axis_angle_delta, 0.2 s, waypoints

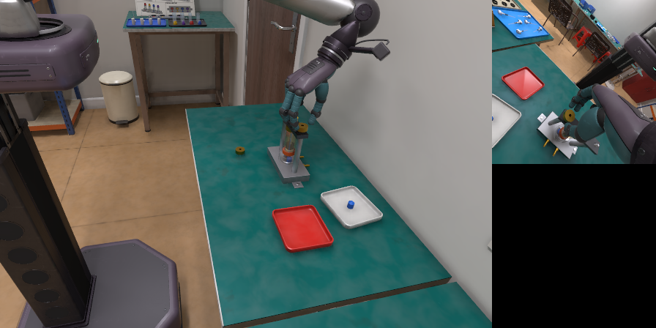R 588 -115 161, 1 -1 -100, -98 -22 -1, 32, tips 15 24 124, 24 70 125, 7 70 125, -10 41 66, -22 39 59. Base. Camera 306 -677 485, 21 78 -59, 97 -23 5

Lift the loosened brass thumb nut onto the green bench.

position: -0.2 -0.2 0.1; rotation: 0.01 0.01 -1.00 39.0; gripper: 3.2; thumb: 0.0 0.0 0.0; index: 0.0 0.0 0.0; middle: 0.0 0.0 0.0; ring: 0.0 0.0 0.0; little: 0.1 0.0 -0.1
base: 0.0 0.0 0.0
